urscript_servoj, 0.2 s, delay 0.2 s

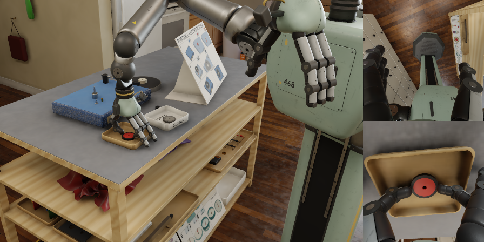R joints -35 118 11 113 -56 12 13, 422 -449 10, -2 3 -100, -42 91 3, 41, tips 0 -29 129, 23 94 136, 0 30 131, -23 94 136. L joints 160 24 -117 109 -77 61 -103, 395 115 379, 0 0 -100, 0 -100 0, 126, tips 0 76 145, 23 -74 147, 0 -74 147, -23 -74 147. Torso joints 692. Camera 860 457 573, -53 -72 -45, -82 58 3
servoj([-0.6148, 2.0631, 0.1934, 1.9765, -0.9778, 0.2143, 0.2265]) # right
rq_move(173) # right
set_thumb([0.000, -0.029, 0.129]) # right
set_index([0.023, 0.094, 0.136]) # right
set_middle([0.000, 0.030, 0.131]) # right
set_ring([-0.023, 0.094, 0.136]) # right
servoj([2.8004, 0.4135, -2.0399, 1.9047, -1.3486, 1.0679, -1.8054]) # left
rq_move(0) # left
set_thumb([0.000, 0.076, 0.145]) # left
set_index([0.023, -0.074, 0.147]) # left
set_middle([0.000, -0.074, 0.147]) # left
set_ring([-0.023, -0.074, 0.147]) # left
set_torso([0.692])

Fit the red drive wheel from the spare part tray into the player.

servoj([-0.5832, 2.0642, 0.1890, 1.9842, -0.9978, 0.2286, 0.2279]) # right
rq_move(203) # right
set_thumb([0.000, -0.025, 0.127]) # right
set_index([0.023, 0.090, 0.139]) # right
set_middle([0.000, 0.022, 0.128]) # right
set_ring([-0.023, 0.088, 0.141]) # right
servoj([2.8012, 0.4147, -2.0398, 1.9059, -1.3488, 1.0679, -1.8054]) # left
